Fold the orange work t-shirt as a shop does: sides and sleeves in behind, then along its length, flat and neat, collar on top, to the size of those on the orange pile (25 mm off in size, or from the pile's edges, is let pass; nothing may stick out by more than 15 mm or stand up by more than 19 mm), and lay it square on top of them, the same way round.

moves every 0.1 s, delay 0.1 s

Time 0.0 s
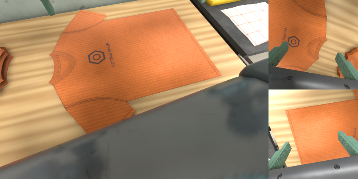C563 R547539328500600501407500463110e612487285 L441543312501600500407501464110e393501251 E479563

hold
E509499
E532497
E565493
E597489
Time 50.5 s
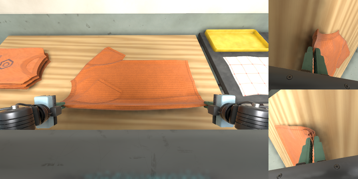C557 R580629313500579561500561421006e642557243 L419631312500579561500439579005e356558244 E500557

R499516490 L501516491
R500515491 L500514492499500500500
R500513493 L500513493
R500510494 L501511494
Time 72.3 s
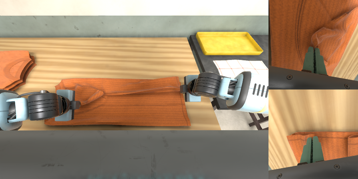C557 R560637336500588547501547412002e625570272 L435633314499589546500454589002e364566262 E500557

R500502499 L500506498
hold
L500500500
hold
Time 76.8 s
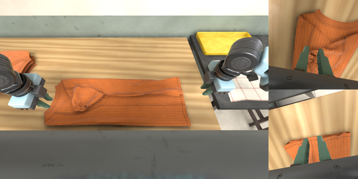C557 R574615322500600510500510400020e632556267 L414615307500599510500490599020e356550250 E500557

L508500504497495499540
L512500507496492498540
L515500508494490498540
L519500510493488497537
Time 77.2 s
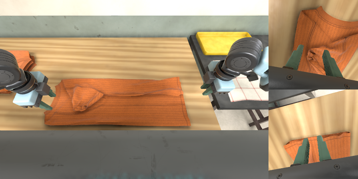C557 R574615322500600510500510400020e632556267 L417615308501600506492494600053e358552254 E500557

L522502512492485497500
L524504512492484497500
L524507512492485497500
L523510513492485496500e516506524
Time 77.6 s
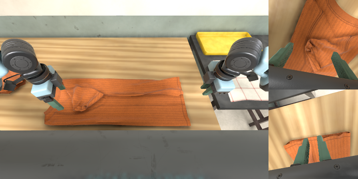C557 R574615322500600510500510400020e632556267 L426616313506600495471507596090e364555266 E500557

L523513513492485496500
L524516513492485497500
L524519512492485496500
L523521512492485496500
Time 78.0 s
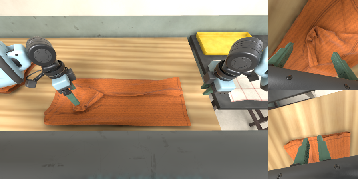C557 R574615322500600510500510400020e632556267 L437621319513598484451521585090e372559276 E500557

L522521512492486497500
L518517510494489498500
L512513507497493498500
L507514502498496499500
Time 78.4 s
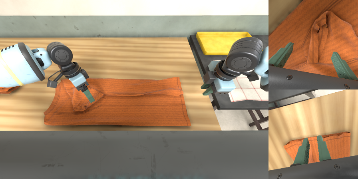C557 R574615322500600510500510400020e632556267 L446630323522595476436533570090e380565283 E500557

L504516498
L504515496
L505512495
L505509494
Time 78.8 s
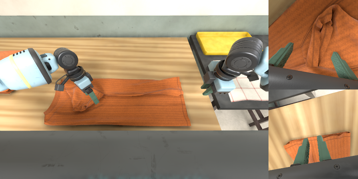C557 R574615322500600510500510400020e632556267 L449636323524594475434535567090e382569283 E500557

L506505494
L507502493
L507501492
L507501492
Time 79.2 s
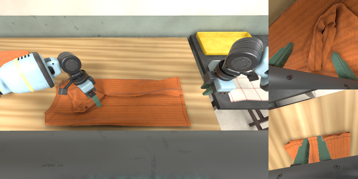C557 R574615322500600510500510400020e632556267 L452639321524594475434534567090e383570283 E500557

L508501492500500499500
L509500491e500498500
L508500491
L508500491
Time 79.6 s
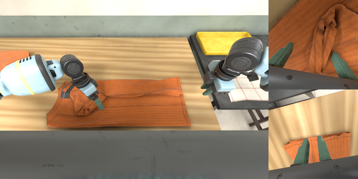C557 R574615322500600510500510400020e632556267 L455639317524594476434534567090e383570283 E500557

L508500492
L508499492
L508499492
L508499492
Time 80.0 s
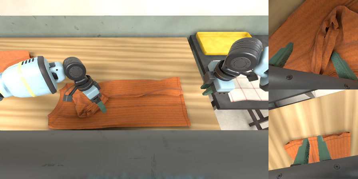C557 R574615322500600510500510400020e632556267 L458638314524594476434534567090e383571283 E500557

L508499492
L508499492
L508499492
L508499492
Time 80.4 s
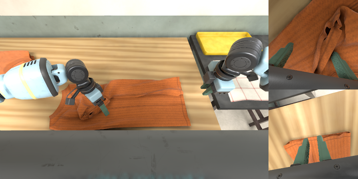C557 R574615322500600510500510400020e632556267 L462638310524594475434534567090e384571284 E500557

L509498491
L509496491
L508494492
L507491493
